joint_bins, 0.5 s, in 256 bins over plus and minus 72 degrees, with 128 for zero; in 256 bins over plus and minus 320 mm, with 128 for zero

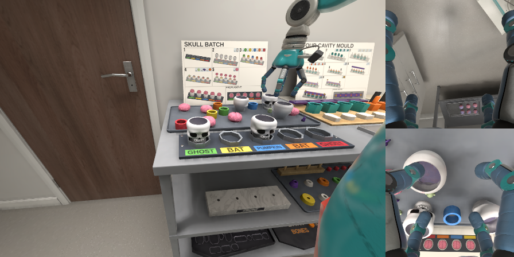R joints 58 117 -79 106 109 -67 -12, 292 -601 112, 0 1 -100, 98 20 0, 74, tips 0 -44 123, 44 0 123, 0 44 123, -44 0 123. L joints 91 88 -69 110 -69 99 -46, 396 370 265, 0 0 -100, 0 -100 0, 126, tips 0 73 123, 73 0 123, 0 -73 123, -73 0 123. Torso joints 473. Base. Head -41 29. Camera 144 -60 214, 66 -58 -48, -66 -75 0

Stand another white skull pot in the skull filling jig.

123 115 125 93 136 127 111 149 128 128 128 128 128 128 128 128 128 128 128 128 128 128 128 128 128 128 128 255 128 128 128 128 128 128 128 128 128 128 128 128 128 128 128 128 128 128
